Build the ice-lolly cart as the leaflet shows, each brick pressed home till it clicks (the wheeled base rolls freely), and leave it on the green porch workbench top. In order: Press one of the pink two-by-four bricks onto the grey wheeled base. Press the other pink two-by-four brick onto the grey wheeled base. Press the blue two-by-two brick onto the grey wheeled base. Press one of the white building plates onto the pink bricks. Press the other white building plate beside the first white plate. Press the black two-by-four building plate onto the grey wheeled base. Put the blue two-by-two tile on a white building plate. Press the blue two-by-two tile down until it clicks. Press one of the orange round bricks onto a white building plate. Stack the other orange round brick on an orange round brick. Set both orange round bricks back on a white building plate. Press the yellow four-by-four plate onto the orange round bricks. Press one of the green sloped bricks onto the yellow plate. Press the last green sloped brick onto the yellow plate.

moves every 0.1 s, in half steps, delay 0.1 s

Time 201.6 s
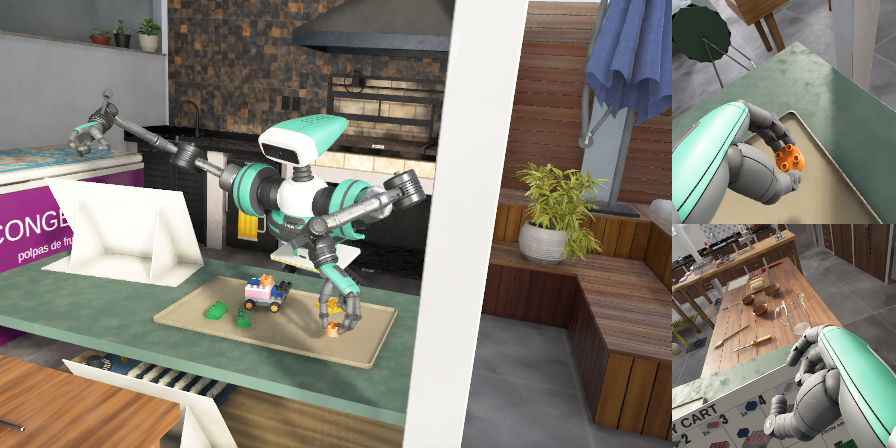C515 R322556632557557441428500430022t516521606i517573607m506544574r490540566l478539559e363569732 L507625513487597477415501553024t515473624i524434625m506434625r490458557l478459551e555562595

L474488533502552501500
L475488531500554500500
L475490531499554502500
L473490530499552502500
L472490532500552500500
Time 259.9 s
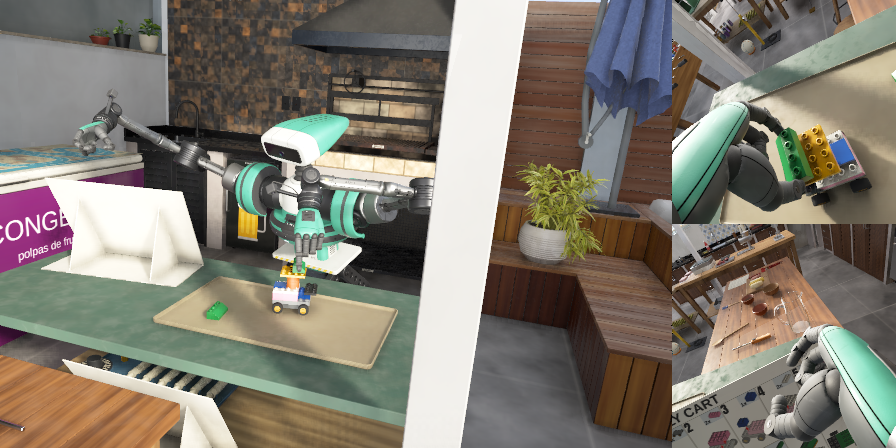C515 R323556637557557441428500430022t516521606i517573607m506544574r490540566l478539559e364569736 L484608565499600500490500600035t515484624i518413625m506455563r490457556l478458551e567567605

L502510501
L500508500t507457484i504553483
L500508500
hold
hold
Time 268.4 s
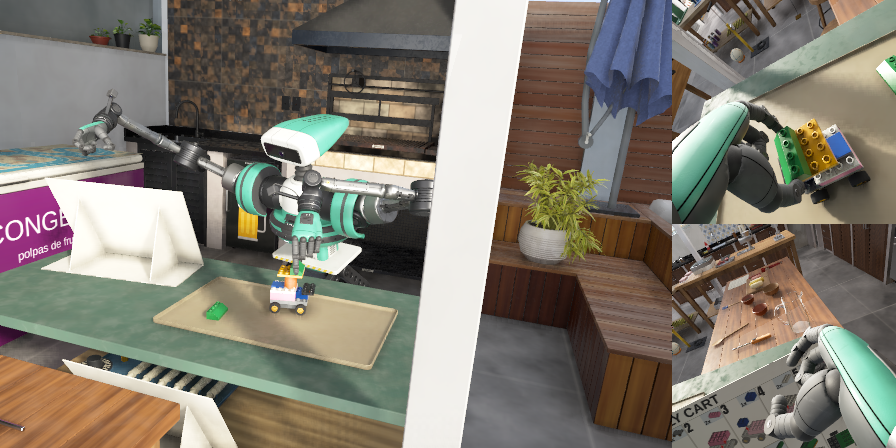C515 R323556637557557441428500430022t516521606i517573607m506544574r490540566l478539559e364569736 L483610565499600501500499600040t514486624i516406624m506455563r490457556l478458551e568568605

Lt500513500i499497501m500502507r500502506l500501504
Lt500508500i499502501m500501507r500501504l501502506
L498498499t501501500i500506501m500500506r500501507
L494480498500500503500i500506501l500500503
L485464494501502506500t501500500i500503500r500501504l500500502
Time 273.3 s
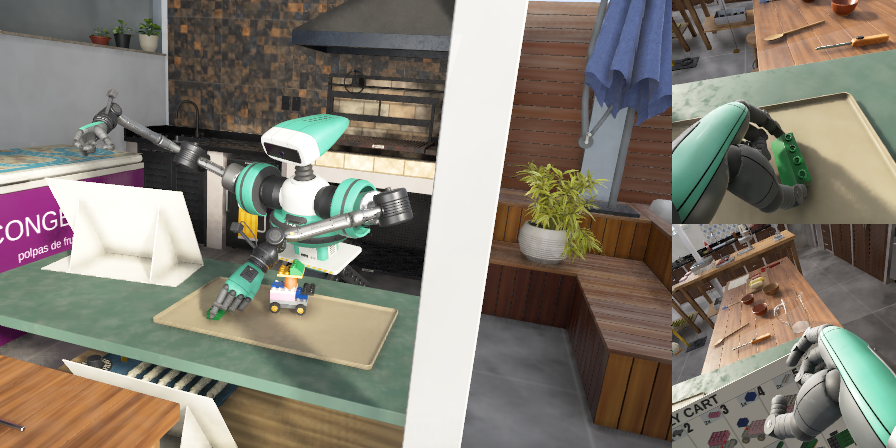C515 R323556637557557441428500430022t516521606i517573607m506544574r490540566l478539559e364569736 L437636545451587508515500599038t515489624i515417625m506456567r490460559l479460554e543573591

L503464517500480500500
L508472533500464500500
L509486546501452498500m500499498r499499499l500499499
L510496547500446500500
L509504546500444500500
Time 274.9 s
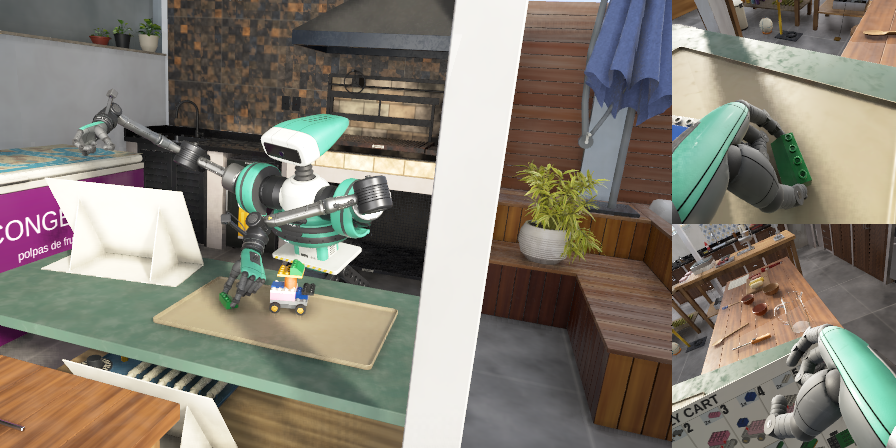C515 R323556637557557441428500430022t516521606i517573607m506544574r490540566l478539559e364569736 L440635560456587476452500587038t515489624i515417625m506455563r490457556l478459551e529566591

L500510500
L502510501
L500500500
L500498500
hold
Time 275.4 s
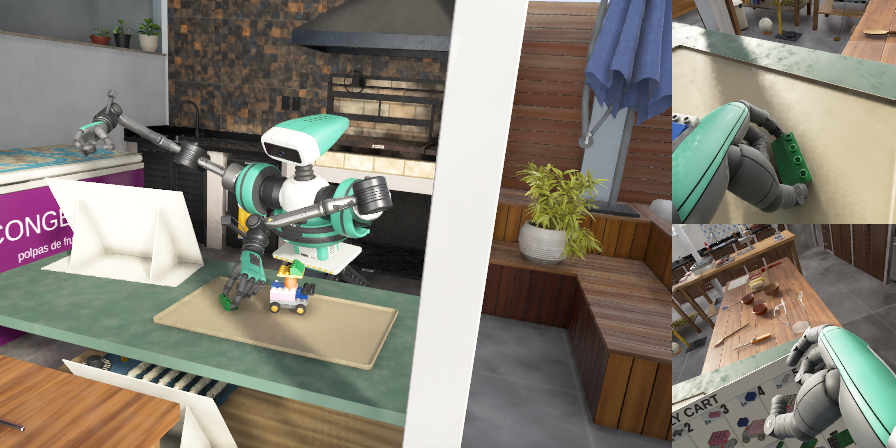C515 R323556637557557441428500430022t516521606i517573607m506544574r490540566l478539559e364569736 L440636560456587476452500587038t516489624i515417625m506455563r490457556l478459551e529567591

hold
hold
hold
L502500501t501481498i501518498
Lt500493500i500507500
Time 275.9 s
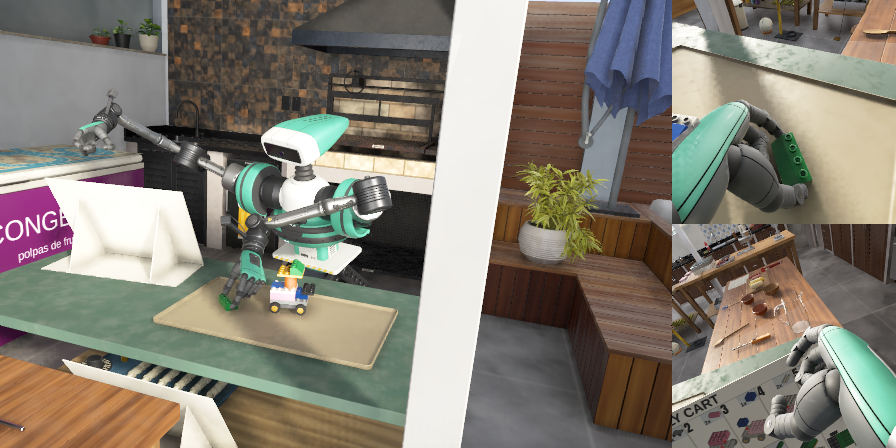C515 R323556637557557441428500430022t516521606i517573607m506544574r490540566l478539559e364569736 L440636560456587476452500587038t516489624i515417625m506455563r490457556l478459551e529567591

Lt500501500i500499500
Lt500501500i500499500
Lt500502500i500498500
Lt500502500i500498500
Lt500505500i500495500m500500501r500500501l500500501
Lt499505500i500495500m500501505r500500503
Lm500500506r500501503l501502505
Lm500500506r500502507l500501503
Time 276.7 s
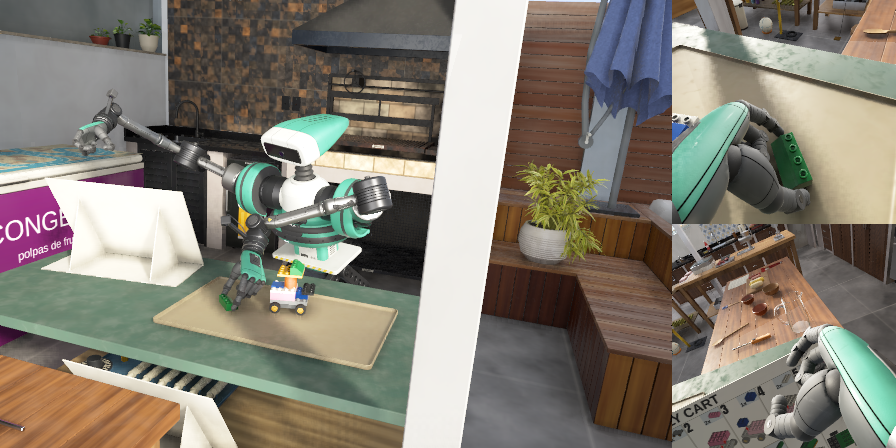C515 R323556637557557441428500430022t516521606i517573607m506544574r490540566l478539559e364569736 L440636560456587476452500587049t515497624i515409625m506456567r490458558l478459553e529567591

L500496500m500500506l501503504
L500480500501508498500m500501505r500500504l501502503
L501462498502518497500t500499500i500502500r500500503l501501504
L500460497503536492500t500495500i500506500
L501470496504552488500t500499500i500501500m500500501l500499502
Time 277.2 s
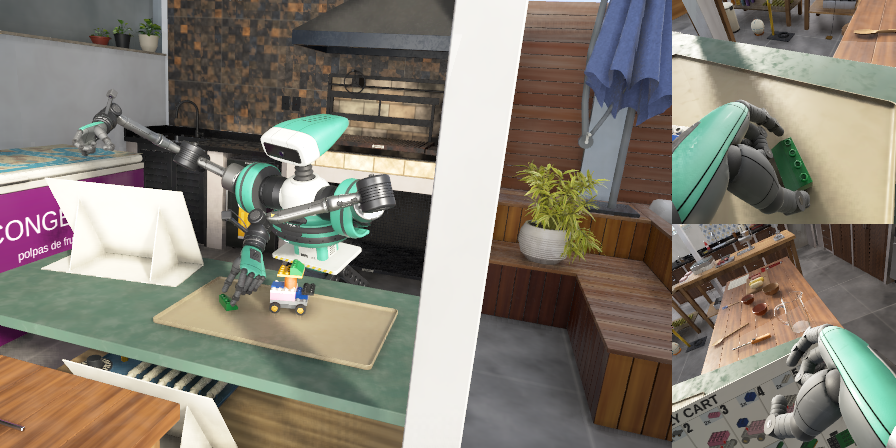C515 R323556637557557441428500430022t516521606i517573607m506544574r490540566l478539559e364569736 L440631560456588482463500593047t515496624i515411625m506457574r490459565l479462559e533565592

L499480494503562485500
L499484494501564486500
L498490496501564486500
L498492496499562484500
L497492498496562485500
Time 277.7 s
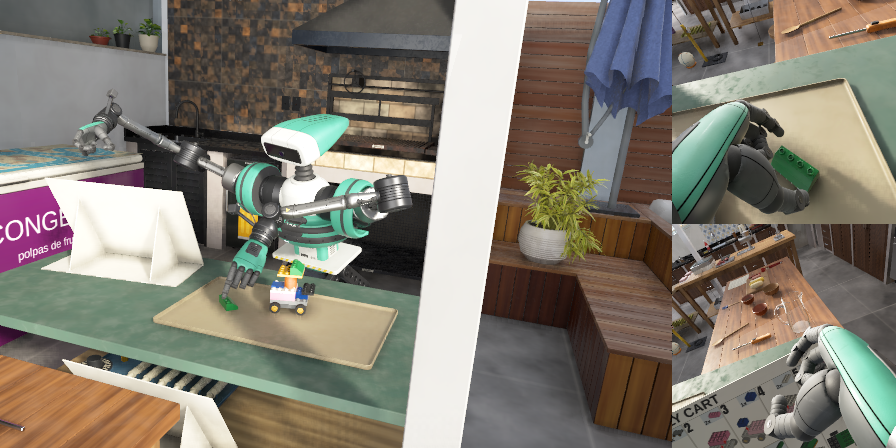C515 R323556637557557441428500430022t516521606i517573607m506544574r490540566l478539559e364569736 L440628560466594506516500599047t515496624i515411625m506457574r490460566l479461560e544565594

L497492498495562486500e517512500
L497494498492564487500e514516498
L498496499492564487500
L497498500489564487500
L497496500488562489500
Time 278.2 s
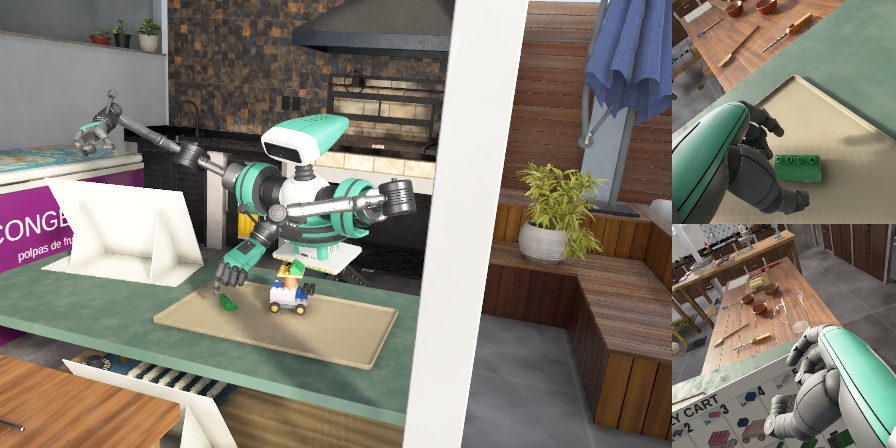C515 R323556637557557441428500430022t516521606i517573607m506544574r490540566l478539559e364569736 L440627560484598514565500576047t515496624i515411625m506457574r490460566l479461560e546568593

L497498500487562491500
L497498500487564491500
L499500502486564492500
L499500502485564494500
L500500503484564496500
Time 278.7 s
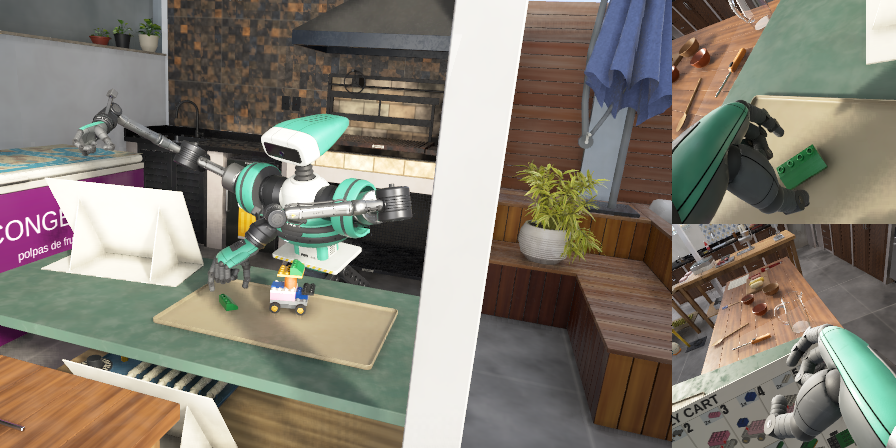C515 R323556637557557441428500430022t516521606i517573607m506544574r490540566l478539559e364569736 L440627560498600508595500532047t515496624i515411625m506457574r490460566l479461560e543572591

L499498502484564498500e481510492
L500500503484562501500e482502494
L500498503484562501500
L500500503483562503500
L502500501482564504500e477506494
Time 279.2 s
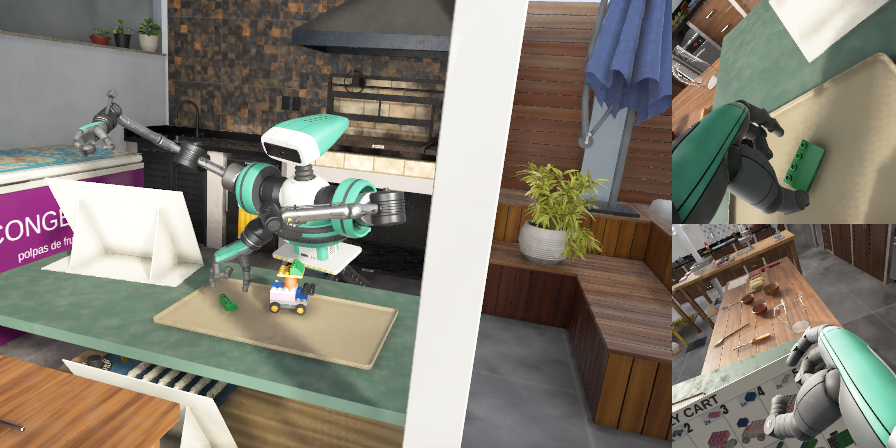C515 R323556637557557441428500430022t516521606i517573607m506544574r490540566l478539559e364569736 L440627560499600495597500478047t515496624i515411625m506457574r490460566l479461560e539575589

L502500501484564506500
L502498501485562507500
L503502502487562508500
L504502501487562511500
L503502500489562512500
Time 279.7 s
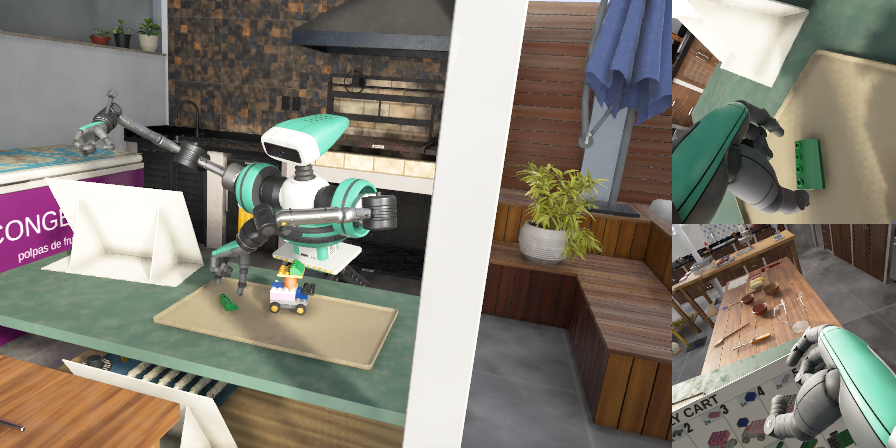C515 R323556637557557441428500430022t516521606i517573607m506544574r490540566l478539559e364569736 L440627560487598486572500430047t515496624i515411625m506457574r490460566l479461560e533578588

L503500500492560511500
L502500501494540508500
L500500500498518503500
hold
hold
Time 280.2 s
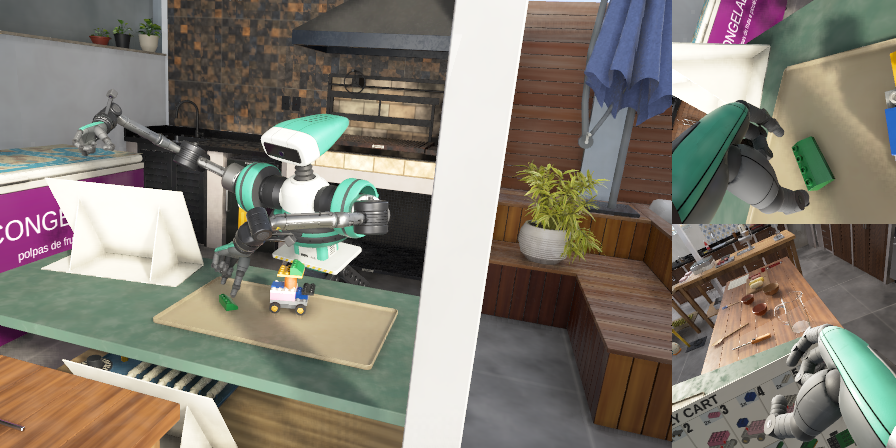C515 R323556637557557441428500430022t516521606i517573607m506544574r490540566l478539559e364569736 L439627560477597488548500412047t515496624i515411625m506457574r490460566l479461560e529580587

hold
L501514498498498499500
L501528498
L501536498500498500500e504504501
L501532498500498500500e502496501
L500526500
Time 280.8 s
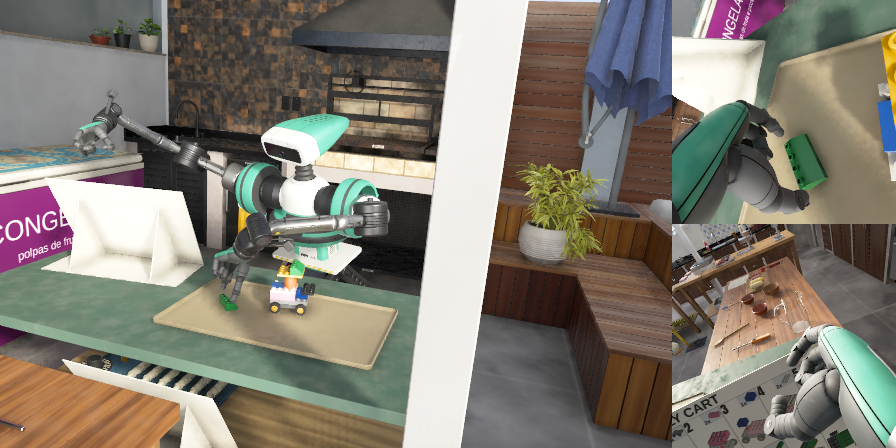C515 R323556637557557441428500430022t516521606i517573607m506544574r490540566l478539559e364569736 L440632560478597487549500413047t515496624i515411625m506457574r490460566l479461560e529581587

L502520501
hold
L500504500
hold
Lt500496500i500505500
hold
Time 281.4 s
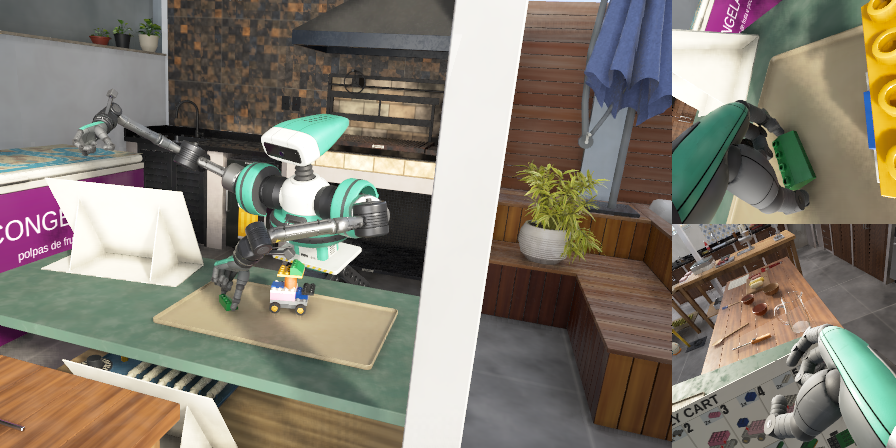C515 R323556637557557441428500430022t516521606i517573607m506544574r490540566l478539559e364569736 L440636560478597487550499413047t515496624i515411625m506457574r490460566l479461560e529582587

Lt500496500i500505500
Lt500496500i500505500
Lt500496500i500505500
Lt500497500i500504500
Lt501489500i501511500m500500498r500500498l500500498
Lt501480498i502519498m500500497r500500497
Lt501478497i502521497m500500497l501500497
Lt501477497i502522496m500500497r500500497l501499497
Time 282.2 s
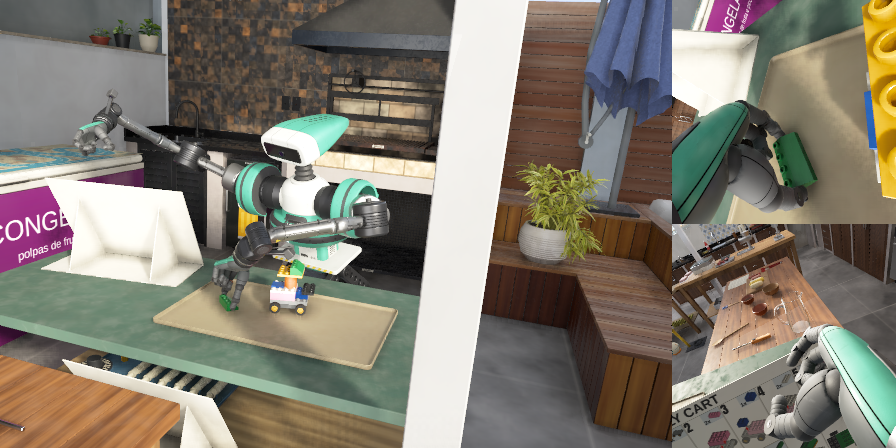C515 R323556637557557441428500430022t516521606i517573607m506544574r490540566l478539559e364569736 L440636560478597487550499413038t515491624i515418626m506457572r490460564l479461558e529582587

Li502523496m500500497r500500497
Lm500500497l501500498
Lt502477497i502522497m500500497r500500497l500500498
L502496501
L502480501m500500497r500499497l500500498
L500458500
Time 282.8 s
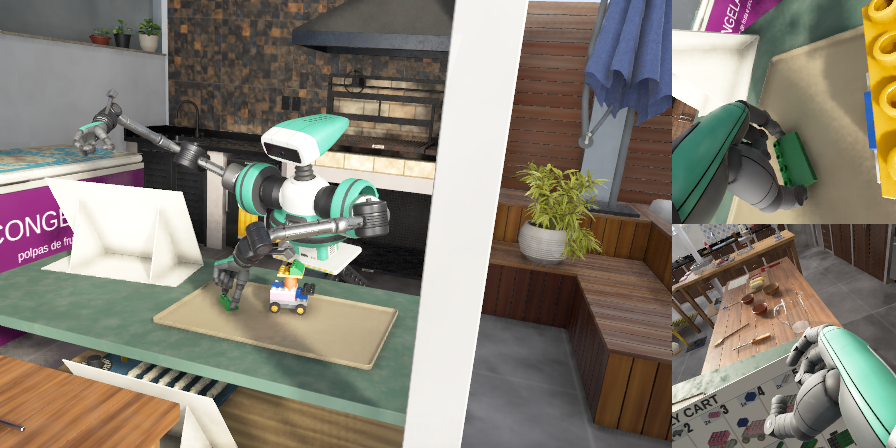C515 R323556637557557441428500430022t516521606i517573607m506544574r490540566l478539559e364569736 L440635560478597487550499413038t515490624i516418625m506457567r490459559l479460553e529581587

L500434500m500500497r500499498l500499498
L502420501
L503400502500496500500
L506392502500488500500m500499499r499499499l500499499
L512412504500472500500
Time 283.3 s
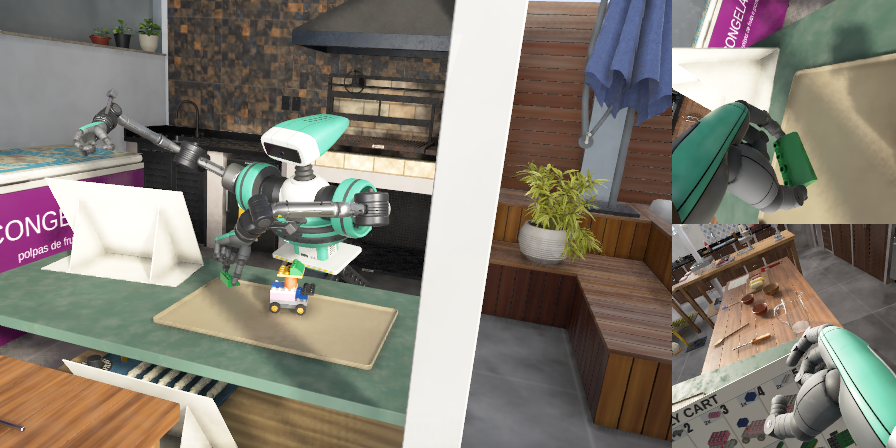C515 R323556637557557441428500430022t516521606i517573607m506544574r490540566l478539559e364569736 L440614560478597486553499415038t515490624i516418625m506456564r490458557l478459551e529573589

L519442504500456500500
L524468505500448500500
L525480506502446501500
L524490505502446501500
L524492505500446500500
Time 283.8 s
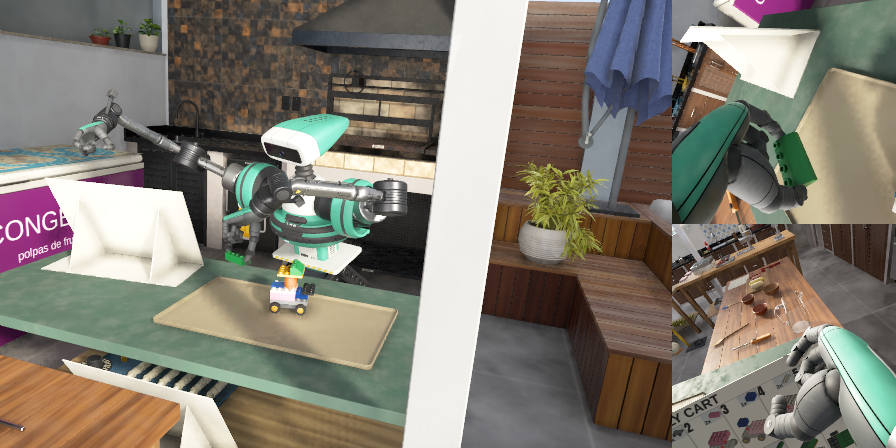C515 R323556637557557441428500430022t516521606i517573607m506544574r490540566l478539559e364569736 L446605560486597478583500445039t515490624i516418625m506456563r490458556l478459551e544567593

L524496505500446500500
L523496506500446500500
L524498505500446500500
L522498504500446500500
L522500504502444501500
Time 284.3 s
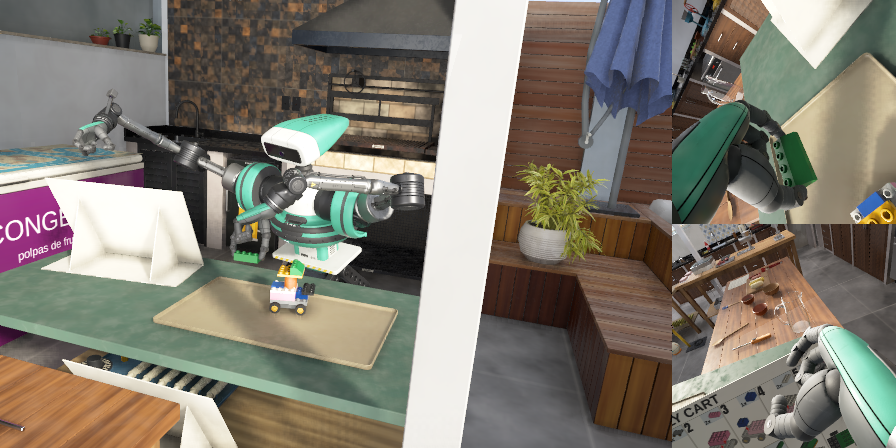C515 R323556637557557441428500430022t516521606i517573607m506544574r490540566l478539559e364569736 L452604561497596474599500489039t515490624i516418625m506456563r490458556l478459551e555563599

L522500504503444500500
L522500504501446498500
L522500504500446497500
L522500504500446500500e504478515
L522498504500444500500e501480513
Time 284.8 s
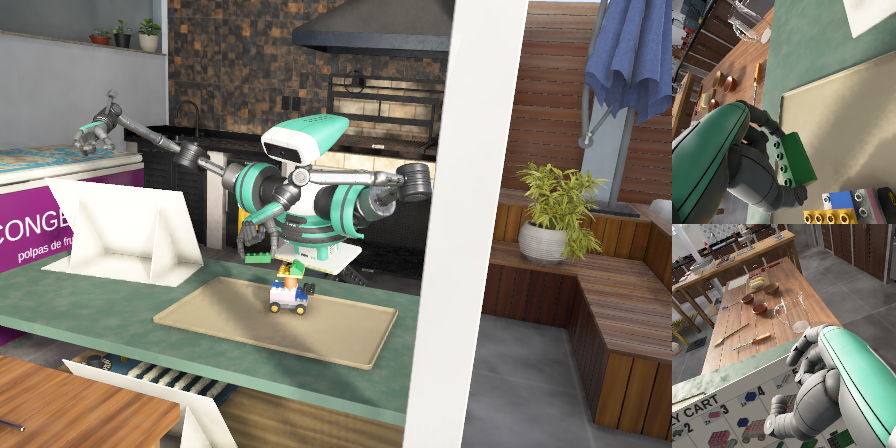C515 R323556637557557441428500430022t516521606i517573607m506544574r490540566l478539559e364569736 L458604562509597476594500535039t515490624i516418625m506456563r490458556l478459551e558557604

L525500503500444500500
L523500502501446498500
L523498502501446498500
L522500504501446498500
L522500504500444500500
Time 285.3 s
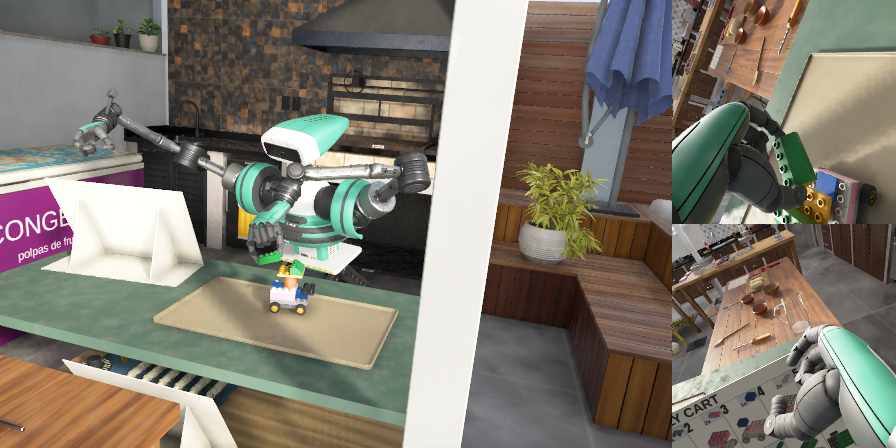C515 R323556637557557441428500430022t516521606i517573607m506544574r490540566l478539559e364569736 L464604563519597483567499574039t515490624i516418625m506456563r490458556l478459551e555550607

L523500502498444499500
L524500500500446497500
L524502500501446498500e471488496
L524504500500446500500e474500488
L523508502500448500500e476508482
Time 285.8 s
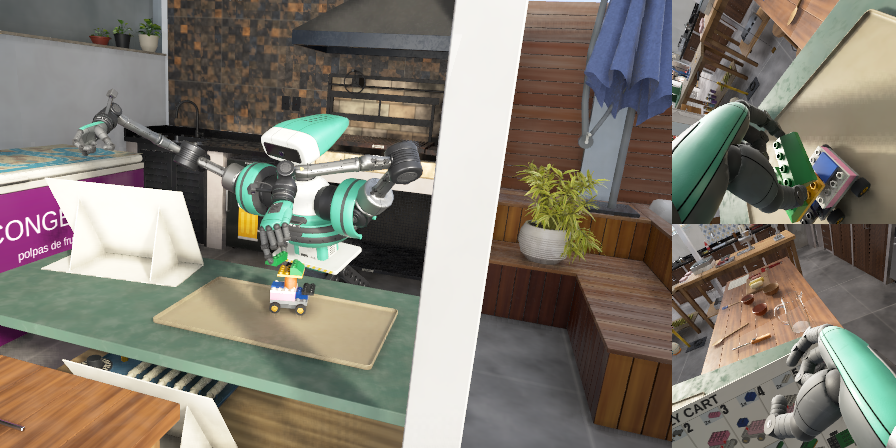C515 R323556637557557441428500430022t516521606i517573607m506544574r490540566l478539559e364569736 L471605563525597494525500597039t515490624i516418625m506456563r490458556l478459551e549546608

L519514501501458498500e480512480
L513518499501468498500e482510484
L507514500t503477497m500499499r500499499
L503506500500494500500
L502498501
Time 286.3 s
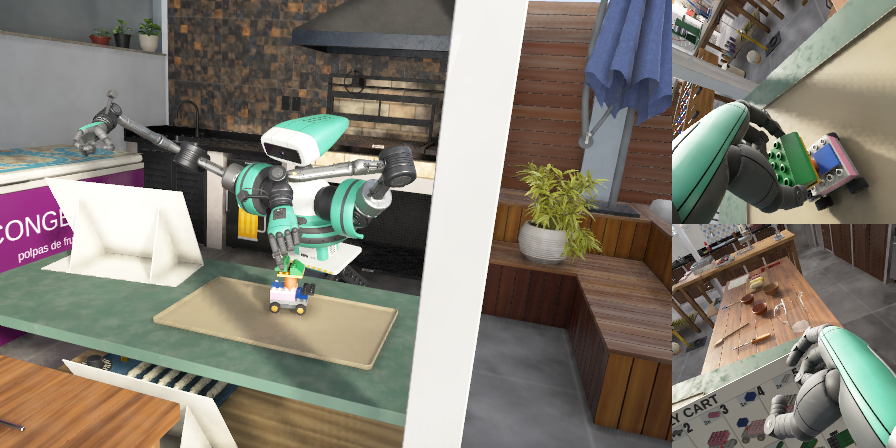C515 R323556636557557441428500430022t516521606i517573607m506544574r490540566l478539559e364569736 L474608564526597500502500600039t516490624i516418625m506455563r490457556l478458551e546548605

hold
hold
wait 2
L503502500500502500500
L507504497500504500500
L510504497500506500500
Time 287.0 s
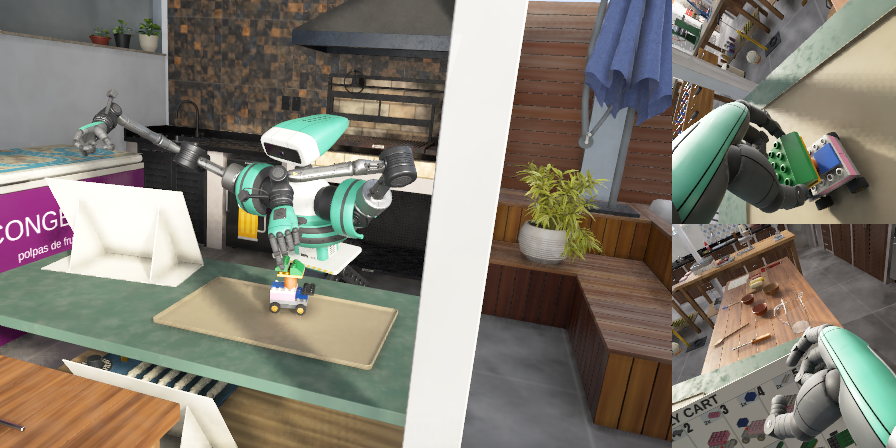C515 R323556637557557441428500430022t516521606i517573607m506544574r490540566l478539559e364569736 L474608563526597500503500600039t516490624i516418625m506455562r490457556l478458551e547548605

L510504497500506500500
L508504499t500477497
L506504499
L503506500
L502508501
